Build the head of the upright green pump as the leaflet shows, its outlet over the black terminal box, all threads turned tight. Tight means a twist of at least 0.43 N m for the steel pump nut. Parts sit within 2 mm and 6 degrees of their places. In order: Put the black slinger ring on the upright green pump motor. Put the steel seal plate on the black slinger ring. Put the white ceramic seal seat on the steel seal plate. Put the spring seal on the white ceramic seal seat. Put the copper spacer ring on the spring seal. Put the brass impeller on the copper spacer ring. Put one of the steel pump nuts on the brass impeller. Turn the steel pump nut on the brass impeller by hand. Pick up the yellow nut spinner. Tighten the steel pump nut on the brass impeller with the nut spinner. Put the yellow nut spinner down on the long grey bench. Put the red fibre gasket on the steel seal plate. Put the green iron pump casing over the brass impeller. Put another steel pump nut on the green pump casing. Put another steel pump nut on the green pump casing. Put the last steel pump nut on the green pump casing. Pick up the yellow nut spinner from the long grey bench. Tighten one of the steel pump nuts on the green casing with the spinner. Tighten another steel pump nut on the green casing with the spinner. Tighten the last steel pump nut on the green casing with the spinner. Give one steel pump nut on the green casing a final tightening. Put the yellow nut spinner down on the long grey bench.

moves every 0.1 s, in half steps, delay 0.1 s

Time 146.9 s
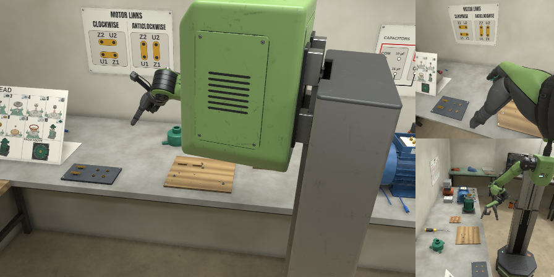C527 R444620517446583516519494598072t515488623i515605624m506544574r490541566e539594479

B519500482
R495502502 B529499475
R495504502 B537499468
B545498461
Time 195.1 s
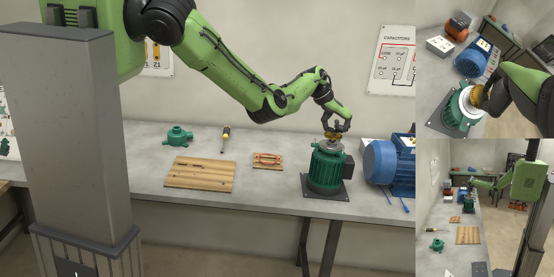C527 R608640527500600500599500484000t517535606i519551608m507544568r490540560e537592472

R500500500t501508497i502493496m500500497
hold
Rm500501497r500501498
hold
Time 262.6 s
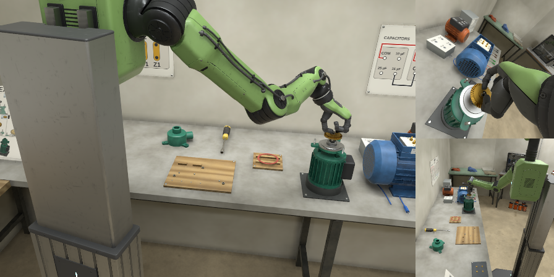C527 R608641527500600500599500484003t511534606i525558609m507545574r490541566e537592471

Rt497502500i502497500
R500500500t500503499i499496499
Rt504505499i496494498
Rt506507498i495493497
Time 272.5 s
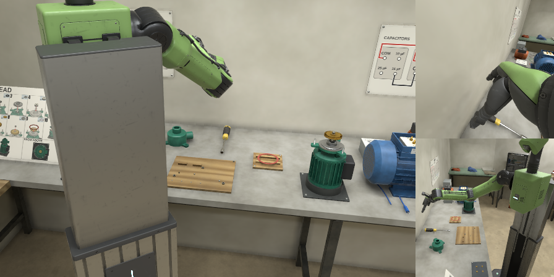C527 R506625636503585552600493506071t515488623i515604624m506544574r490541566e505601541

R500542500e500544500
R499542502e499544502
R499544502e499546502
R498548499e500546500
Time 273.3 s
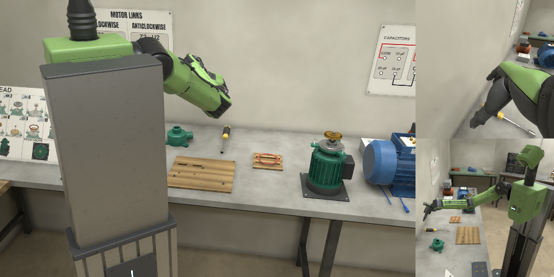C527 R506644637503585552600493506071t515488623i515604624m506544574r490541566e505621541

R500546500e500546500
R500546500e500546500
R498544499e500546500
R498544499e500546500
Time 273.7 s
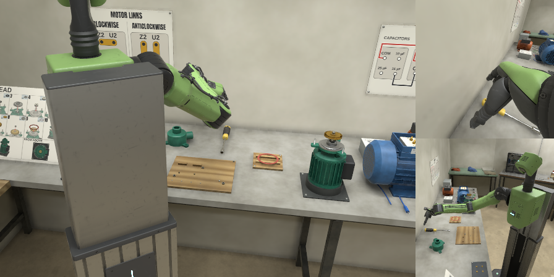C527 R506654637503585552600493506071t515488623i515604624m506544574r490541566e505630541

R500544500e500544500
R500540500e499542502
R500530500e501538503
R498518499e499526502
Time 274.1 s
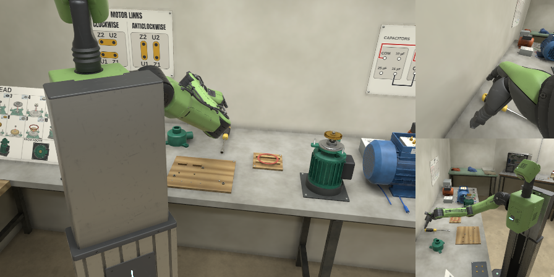C527 R506664637503585552600493506071t515488623i515604624m506544574r490541566e505642542

R500508500e499512502
hold
hold
hold
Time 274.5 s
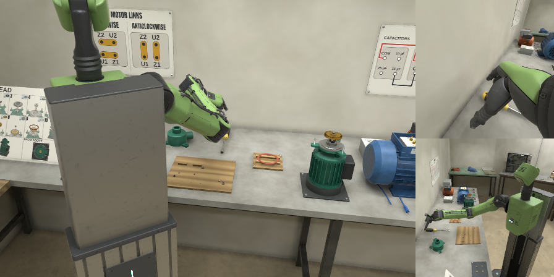C527 R506665637503585552600493505071t515488623i515604624m506544574r490541566e505643542

R516500498495512502500t500514502i500492501
R534498494488522504500t500518502i500488501
R541496492485528505500i500489500
R538496489485528507500t500511500
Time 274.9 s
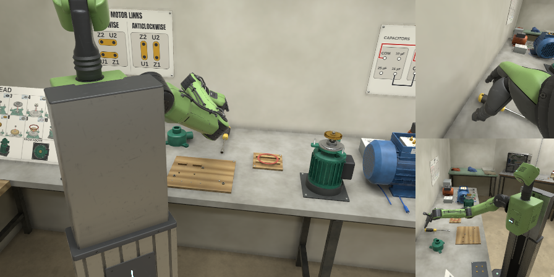C527 R512665636507589546600495493049t515503625i515591626m506544574r490541566e503641545

R534496485485528507500t500504499i500492499
R529502481484526509500t500505500i500495500
R524520483486522508500t500504500i500495500
R516540485489516506500t500502500
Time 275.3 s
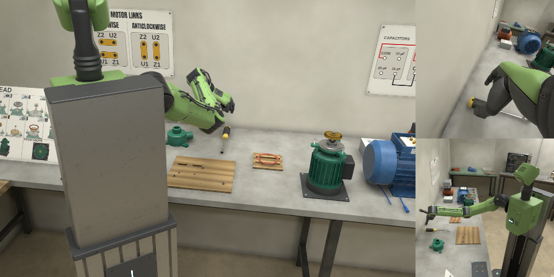C527 R518666633509593535597499477040t515509624i515585625m506544574r490541566e500638549

R508550490t500506500i500494500m500500499r500500499
R504546495497500501500t499500500i500499500m500499500r500499500
R501530498t500505500i500494500m500500499r500500499
Rt500499500i500501500m500500501r500500501
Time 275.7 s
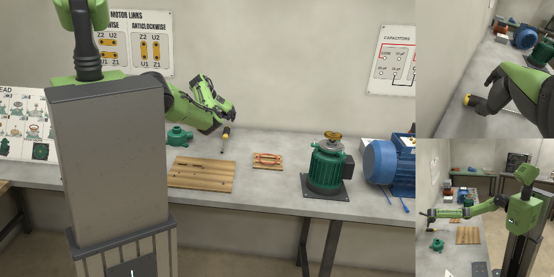C527 R519676631509595531596500473034t515513625i515581625m506543574r490540566e498640550

Ri500501500
hold
R502502501501498498500
R507514509501492498500
R511530517503488499500
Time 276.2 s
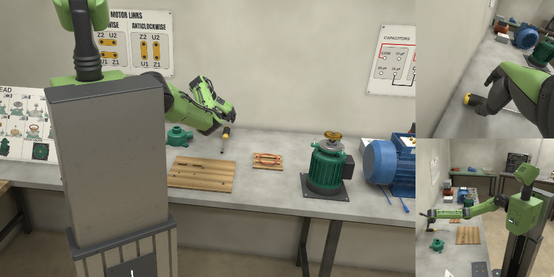C527 R519676631509595531596500473035t515513624i515581625m506544574r490540566e498640549

R512542520502486501500
R509546516503486499500
R505542508503488499500
R503538503500490500500
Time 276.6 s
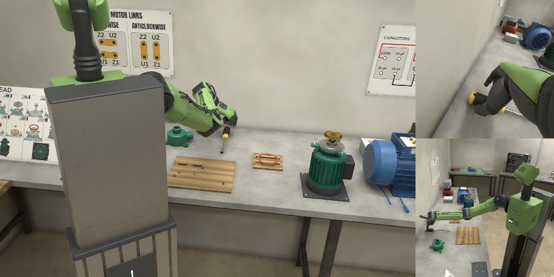C527 R522683635506594533598500482035t515513624i515581625m506544574r490540566e498642549

R501528503500492500500
R499522502500494500500
R500512500
hold
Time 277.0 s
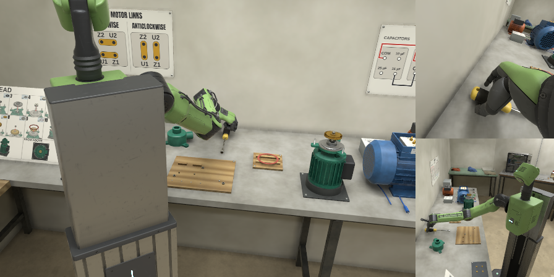C527 R522690635504594534599500488035t515513624i515581625m506544574r490540566e498644547

hold
Rt500504500i500496500
Rt500505500i500495500
Ri500495500
Rt500504500i500495500
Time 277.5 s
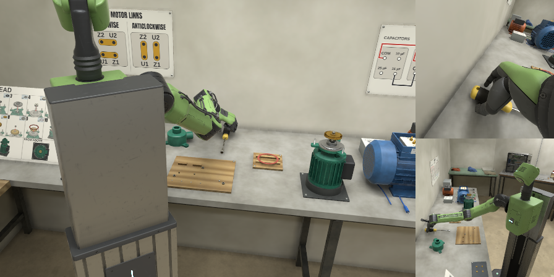C527 R522690635504594534599500489031t515515625i515578625m506544574r490540566e498644547

Rt500504500i500495500
Rt500504500i500495500
Rt500504500i500495500
Rt500504500i500495500
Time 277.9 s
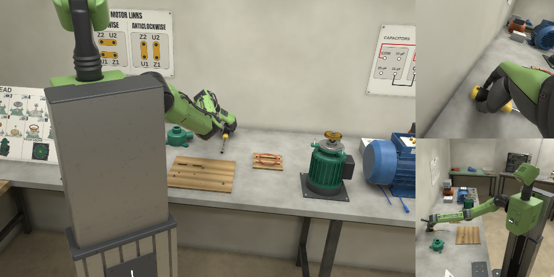C527 R522690635504594534599500489023t515520625i515573625m506544574r490540566e498644547

Rt500504500i500495500
Rt500505500i500495500
Rt499500500i500499500
Rt500504499i500495499m500500499r500500499
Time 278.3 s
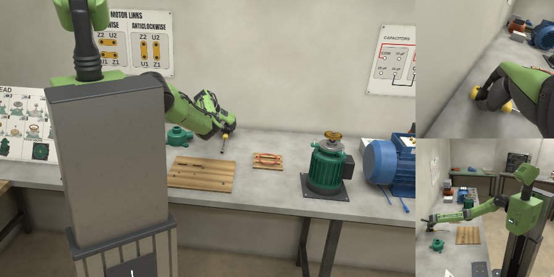C527 R522690635504594534599500489018t515524625i515569626m506544574r490540566e498644547

Rt500508498i500491498m500500497r500500497
Ri501492498
Rt500509498i501491498m500500497r500500497
Rm500500497r500500497
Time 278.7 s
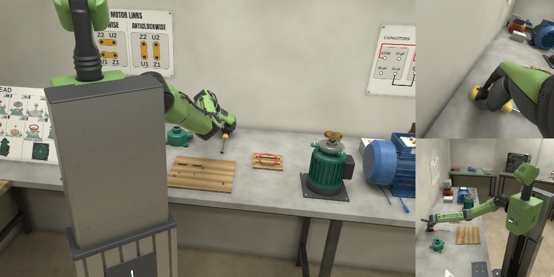C527 R522690635504594534599500489016t515524624i515567625m506544572r490540564e498644547

Rm500500497r500500497
Rm500500497r500500497
hold
Rm500500497r500501497
R498494499
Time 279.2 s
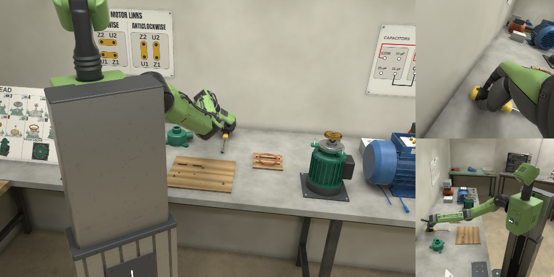C527 R522690635504594534599500489016t515524624i515567625m506544568r490540560e498644547

R498486499m500500497e501486498
R500474500t501509498m500501498r500501499e501474498
R500464500e500462500
R500456500e500458500
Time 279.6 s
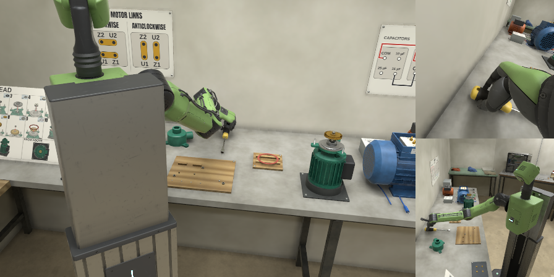C527 R522688635504594534599500489016t515525624i515567625m506544564r490542557e498641547

R500446500e503454499
R501444498e503454499
R501448498e503454499
R499450497e500454500
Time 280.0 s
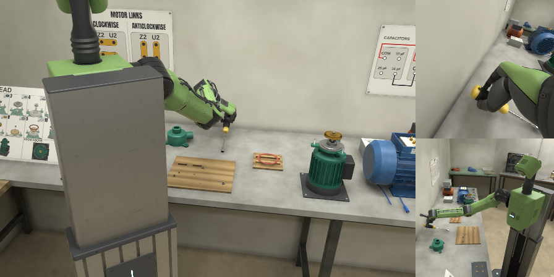C527 R522677636504594534599500489017t515525624i515567626m506545564r490542557e498632547

R498452499e500454500
R500454500e500454500
R500452500e500454500
R501450498e500454500
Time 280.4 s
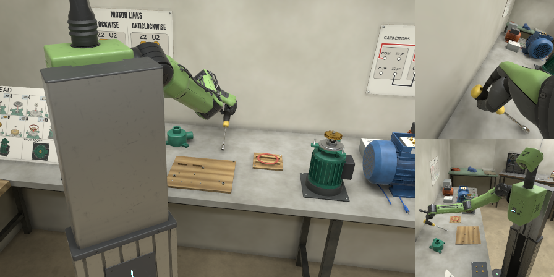C527 R522667635504594534599500488016t515525624i515567626m506545564r490542557e498622547

R499452497e501454498
R501454498e500456500
R500454500e500456500
R500454500e500456500
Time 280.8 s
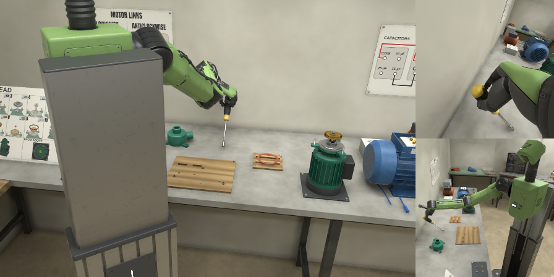C527 R522657635504594534599499488016t515525624i515567626m506545564r490542557e498612547

R498452499e500456500
R498452499e500454500
R501452498e500454500
R501454498e500454500
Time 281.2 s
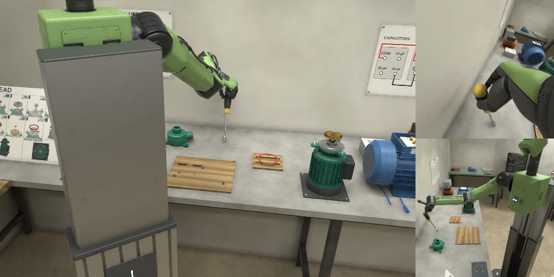C527 R522647635504594534599500488016t515525624i515567626m506545564r490542557e498602547

R501452498e500454500
R498452499e500454500
R498458499e498456499
R498470499e498464499
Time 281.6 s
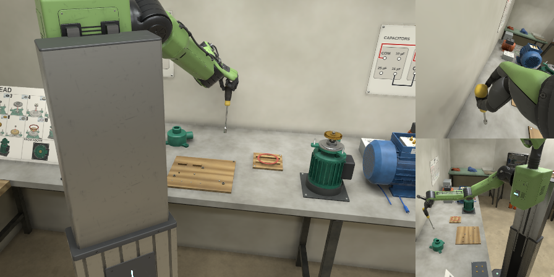C527 R522638635504594534599500488016t515525624i515567626m506545564r490542557e498592547

R500482500e498478499
R500490500e500490500
hold
hold
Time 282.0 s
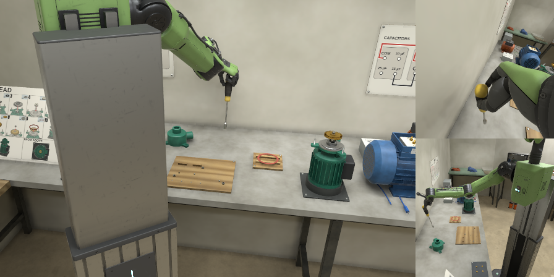C527 R522634635504594534599500489016t515525624i515567626m506545564r490542557e498587547

hold
R481480504500498500500
R460464508499494502500
R432462515497484503500
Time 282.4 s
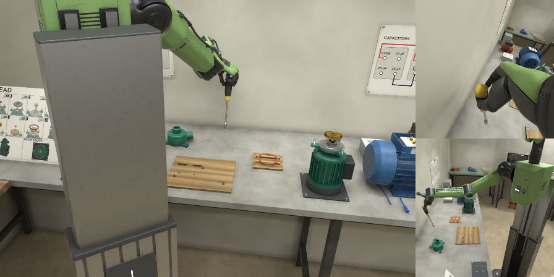C527 R521632636504594534599500489016t515525624i515567626m506545564r490542557e498587547

R412468518496474505500
R397472518498468506500
R394472515499464504500
R393472511499462504500
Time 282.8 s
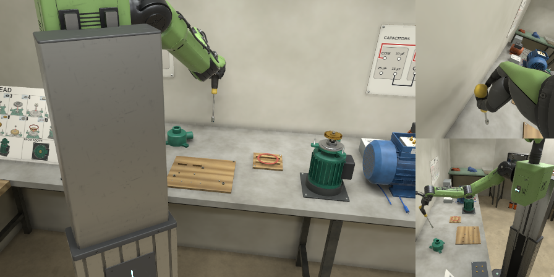C527 R504625639496595532600503505016t515525624i515567626m506545564r490542557e493588548

R395468507499462504500
R396464503501464503500
R396460499501462503500
R397458495504462501500
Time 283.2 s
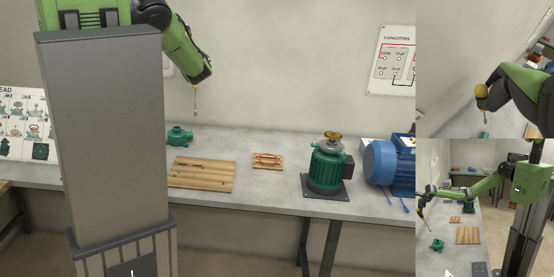C527 R482619640485595529595505532016t515525624i515567626m506545564r490542557e487592548

R398456491504462501500
R402454486504464500500
R406452483506464500500
R408448478507464498500
